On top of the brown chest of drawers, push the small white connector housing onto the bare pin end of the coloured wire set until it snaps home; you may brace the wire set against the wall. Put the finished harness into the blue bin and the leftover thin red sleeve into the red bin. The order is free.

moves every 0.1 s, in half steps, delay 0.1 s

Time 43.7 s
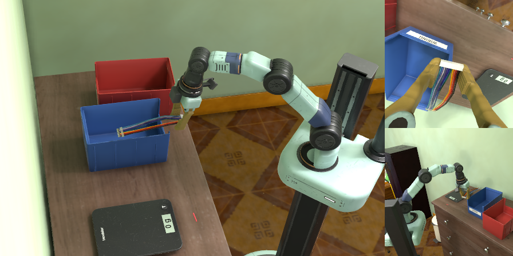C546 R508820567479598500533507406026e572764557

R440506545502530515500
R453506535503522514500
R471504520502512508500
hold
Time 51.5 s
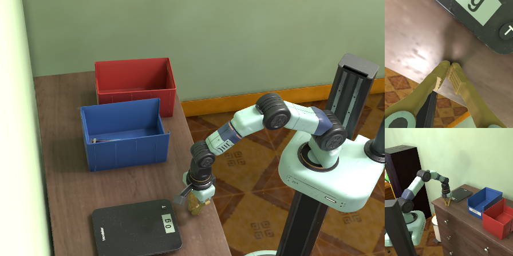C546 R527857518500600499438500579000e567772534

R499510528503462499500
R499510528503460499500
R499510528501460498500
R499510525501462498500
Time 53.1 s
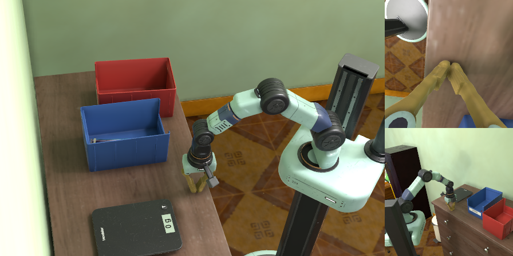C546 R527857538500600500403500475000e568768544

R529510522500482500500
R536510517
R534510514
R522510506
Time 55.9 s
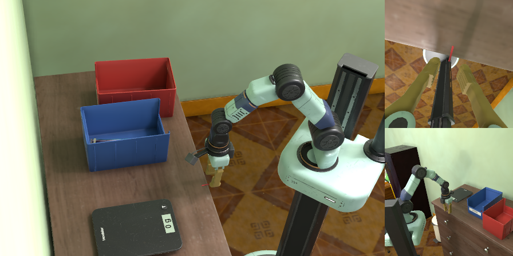C546 R540854544500600500472500596030e577759547

R505528503
R502524501
R500518500
R496510500
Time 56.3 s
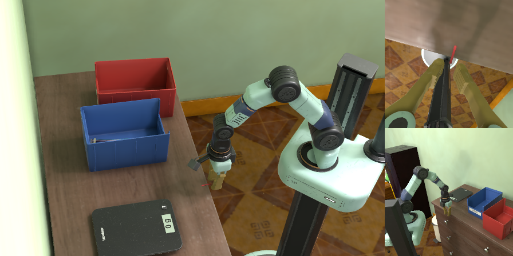C546 R541858544500600500470500596018e574761547

R494506499
hold
R498500499
R498500499500500500482
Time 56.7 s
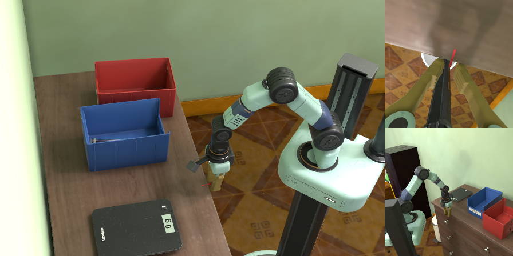C546 R540859544500600500470500596018e573762547

hold
R500500500
hold
hold
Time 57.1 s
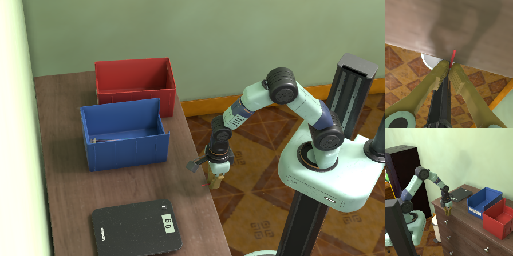C546 R540859544500600500470500596002e573762547

hold
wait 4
R505476503
R506452506499506502500
R494444513497530505500
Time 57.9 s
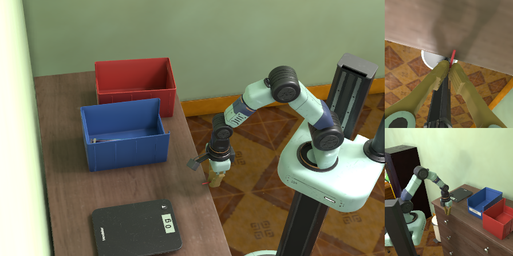C546 R540854544499600500472500596002e577759548

R479448522493556507500
R465452530489572510500
R459454533488578512500
R458456535490580513500
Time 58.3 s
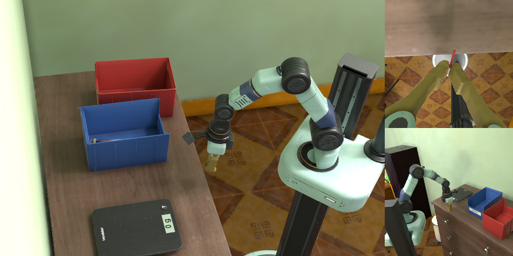C546 R535845549492600495512506599002e580757551

R459456536490580513500
R457460539488580512500
R455464543484580511500
R454468549483580513500
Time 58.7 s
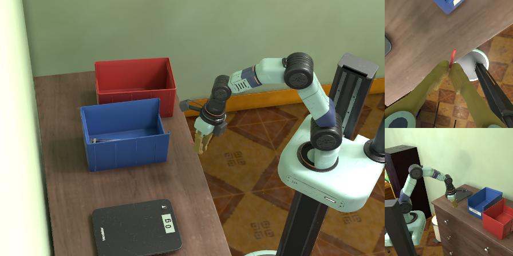C546 R525835559479598494570519569002e583755555

R453468551482578515500
R454468552480578514500
R456470553480578514500
R457472558477578514500
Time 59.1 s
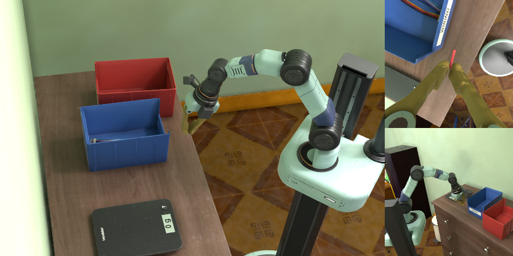C546 R517829568468595495592532523002e582756558

R457474563475576518500
R458476568473576517500
R459476571472576518500
R461478572472576518500
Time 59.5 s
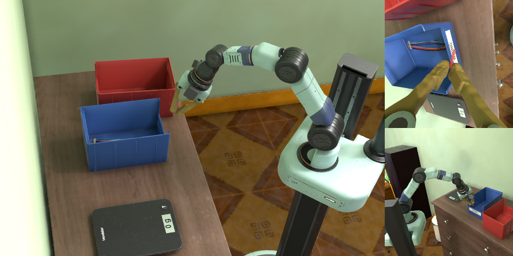C546 R508823582456590499584541464002e580759563

R463480576470574519500
R464486581467572520500
R467490585468572522500
R468492586468568522500
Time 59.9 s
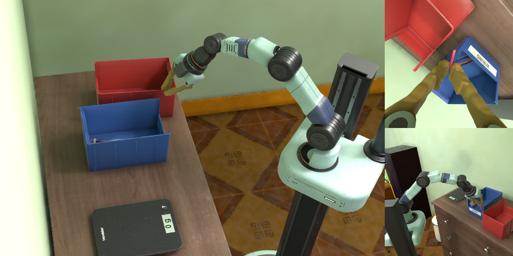C546 R500819599445583505545535418002e577763570

R473494582468562522500
R477496573473554521500
R480496560478546517500
R482496548483536513500
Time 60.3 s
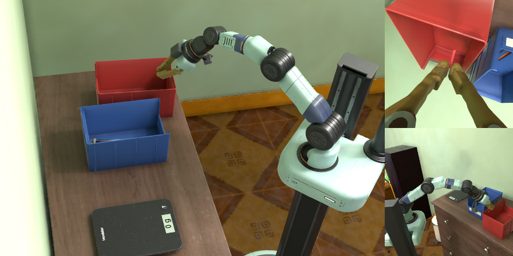C546 R495818616436576513501518402002e574771577

R488498535487528511500
R493500519494516506500
hold
R500500500500500500500
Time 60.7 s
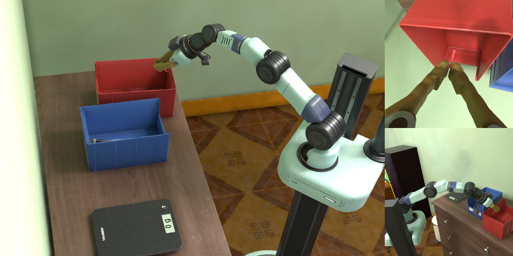C546 R493818622434573519483510402002e572776580

hold
hold
R492516502
R484532504501500503500
R476546504501500505500
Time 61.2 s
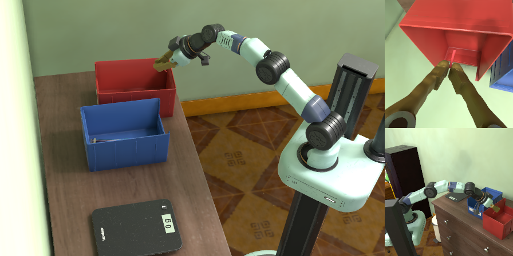C546 R492820623434573518484510402002e571779581

R474550505501500505500
R476546504501500505500
R481540505
R486530503501500503500
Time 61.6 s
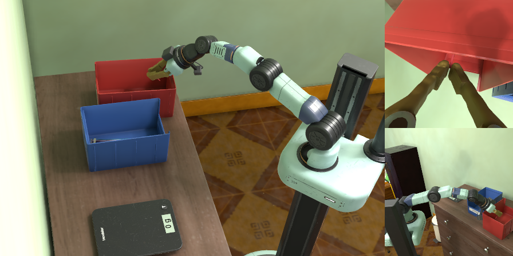C546 R487830624432571519483510402002e568787582

R489520503501500503500
R495510501
R497504501502500501510
hold
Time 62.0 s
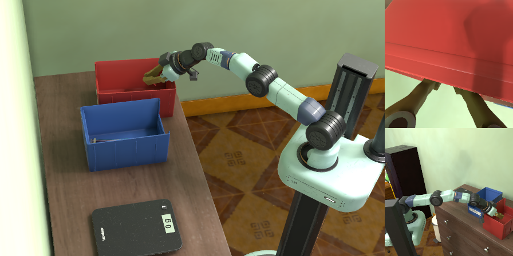C546 R485834624431570519483510402002e567791583

hold
hold
hold
hold
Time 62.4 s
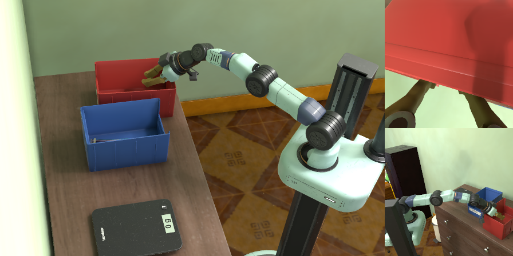C546 R485834624431569519483510402016e567791582

hold
hold
R511478497499500497500
R524456496499500495540
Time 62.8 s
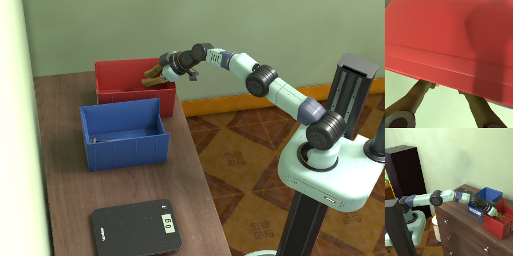C546 R485834624431569519483510402016e567791582

R540436489496500491540
R554426481495500485540
R576438464493502473540
R597460449489502460523
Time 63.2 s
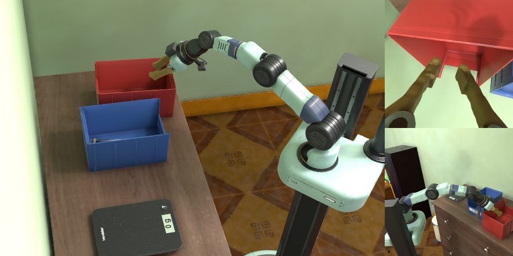C546 R493822622435574518484509402037e571778580

R607476439485502451500
R610484436485502448500
R606488438486504449500
R599488441487502452500
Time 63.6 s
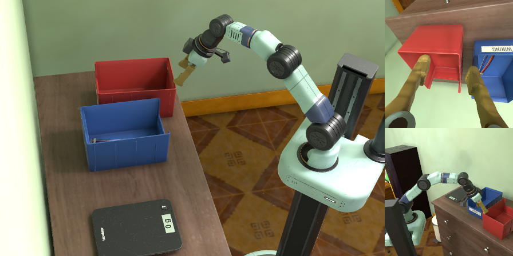C546 R517814608465593510484505401060e579763572

R587490450487502457500
R573492458490502463500
R558494467492502471500
R544494473492500479500
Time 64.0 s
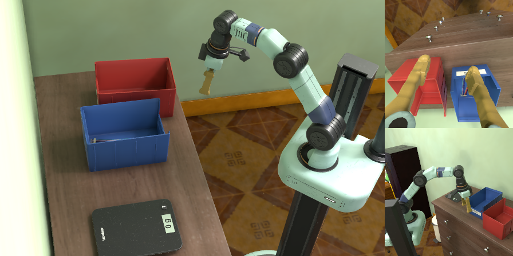C546 R532812599490599504483502401060e581761570

R525498485495500485500
hold
hold
hold
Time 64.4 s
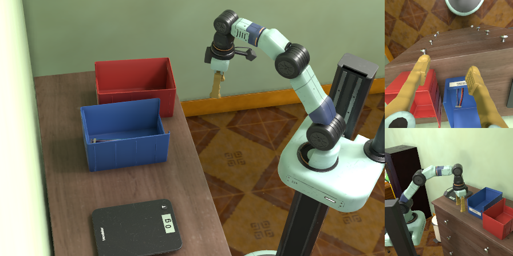C546 R538812595500600500483500401060e581760569

hold
hold
hold
hold
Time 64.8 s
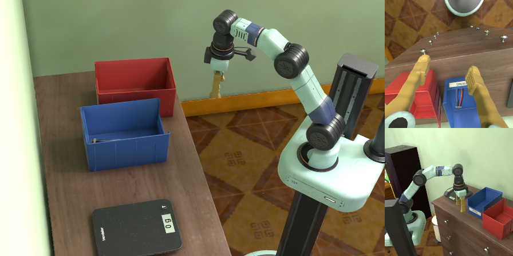C546 R538812595500600500483500401060e581760569

hold
hold
hold
hold
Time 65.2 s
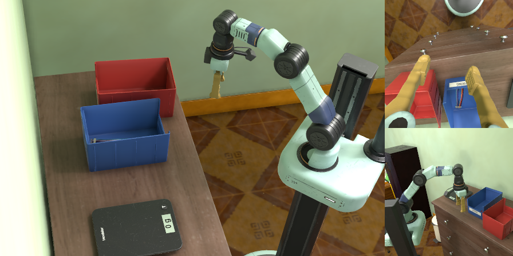C546 R538812595500600500483500401060e581760569

done
